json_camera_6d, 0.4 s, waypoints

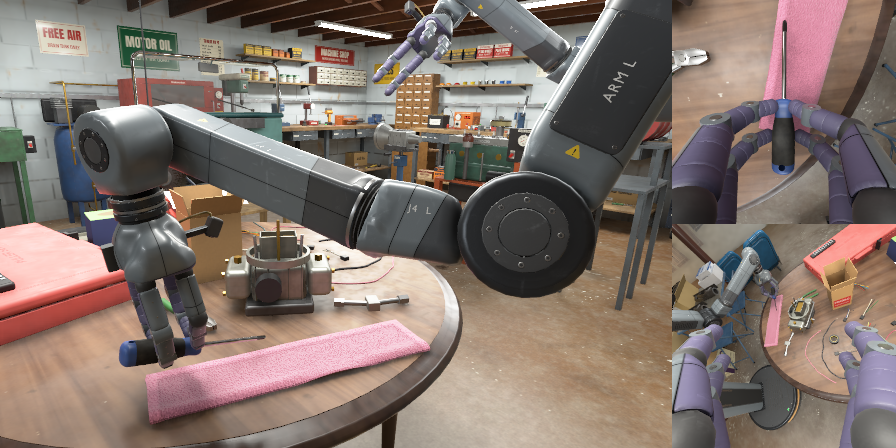R 160 -360 985, -52 73 -44, -48 17 86, 151, tips 22 -87 176, 22 87 176, -22 87 176, -22 -87 176. L -213 156 578, 11 93 34, 58 22 -79, 11, tips 22 14 174, 22 -17 174, -22 -22 175, -22 23 176. Camera 385, 2 -96 -27
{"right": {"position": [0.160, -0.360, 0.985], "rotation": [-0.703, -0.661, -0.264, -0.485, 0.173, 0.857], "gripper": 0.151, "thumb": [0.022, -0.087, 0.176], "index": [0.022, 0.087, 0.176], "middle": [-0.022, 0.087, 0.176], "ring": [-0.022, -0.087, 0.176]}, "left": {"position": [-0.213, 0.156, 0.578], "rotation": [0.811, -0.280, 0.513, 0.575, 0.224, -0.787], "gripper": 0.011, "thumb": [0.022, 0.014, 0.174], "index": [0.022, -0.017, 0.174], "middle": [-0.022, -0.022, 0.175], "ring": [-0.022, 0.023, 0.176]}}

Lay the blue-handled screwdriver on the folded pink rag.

{"right": {"position": [0.161, -0.360, 0.985], "rotation": [-0.702, -0.661, -0.264, -0.485, 0.173, 0.858], "gripper": 0.151, "thumb": [0.022, -0.087, 0.176], "index": [0.022, 0.087, 0.176], "middle": [-0.022, 0.087, 0.176], "ring": [-0.022, -0.087, 0.176]}, "left": {"position": [-0.190, 0.169, 0.576], "rotation": [0.919, -0.288, 0.267, 0.342, 0.249, -0.906], "gripper": 0.000, "thumb": [0.022, 0.000, 0.168], "index": [0.022, 0.007, 0.163], "middle": [-0.022, 0.009, 0.162], "ring": [-0.022, -0.010, 0.161]}}
